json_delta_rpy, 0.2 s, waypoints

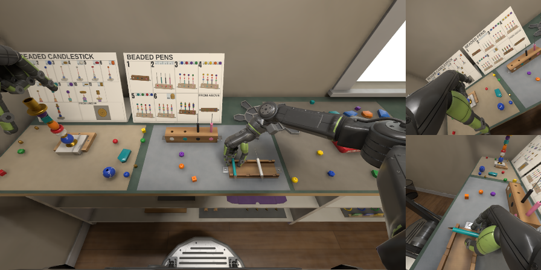R 412 -115 23, -50 4 -86, 9 100 -1, 12, tips 15 28 124, 15 66 125, 6 44 74, -10 40 66, -21 39 59. L 339 319 367, 0 0 -100, -100 0 0, 72, tips 15 12 123, 16 -105 124, 6 -44 75, -10 -40 67, -21 -39 60. Base. Head 0 50. Camera 99 1 565, 64 0 -77, 0 -100 0

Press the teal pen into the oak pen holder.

{"right": {"position": {"x": 0.0, "y": -0.1, "z": 0.1}, "rotation": {"roll": 0.5, "pitch": 0.4, "yaw": 0.0}, "grip": 0.00, "thumb": {"thumb_x": -0.5, "thumb_y": 8.8, "thumb_z": 0.0}, "index": {"index_x": 0.3, "index_y": -8.8, "index_z": 0.0}, "middle": {"middle_x": -0.1, "middle_y": 0.2, "middle_z": 0.3}, "ring": {"ring_x": -0.1, "ring_y": -0.1, "ring_z": -0.6}, "little": {"little_x": 0.5, "little_y": 0.3, "little_z": -0.9}}, "left": {"position": {"x": 0.2, "y": 0.4, "z": -0.3}, "thumb": {"thumb_x": -0.1, "thumb_y": -0.3, "thumb_z": 0.1}, "index": {"index_x": 0.8, "index_y": -0.2, "index_z": 0.4}, "middle": {"middle_x": -0.2, "middle_y": -0.1, "middle_z": 0.3}, "ring": {"ring_x": -0.1, "ring_y": -0.1, "ring_z": -0.2}, "little": {"little_x": -0.2, "little_y": 0.1, "little_z": 1.4}}, "base": {"forward": 0.3, "left": 0.3, "turn_left": 0.0}}
